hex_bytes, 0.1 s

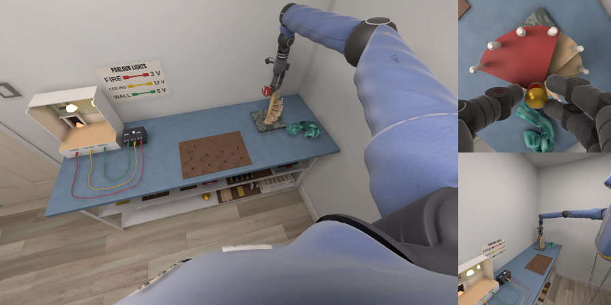R 273 653 943, 0 100 0, 49 0 87, 23, tips 0 -24 177, 15 22 178, -15 21 178. Base. Head -14 54. Camera 934, 0 82 58, 100 0 0

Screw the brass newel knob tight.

7FA8027FA800801594D5A800800800800800800800800800800800800800800
